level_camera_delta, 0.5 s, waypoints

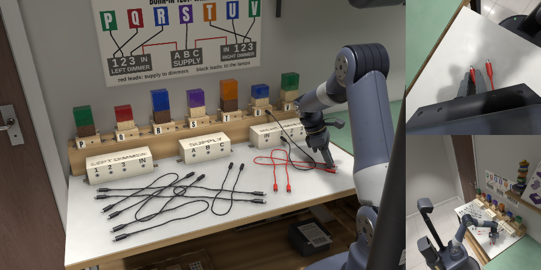R 410 602 1001, 39 91 -16, -38 0 -93, 12. Base. Camera 621, -2 43 90, 100 5 0

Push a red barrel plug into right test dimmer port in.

R497475501501496500488 B500500500
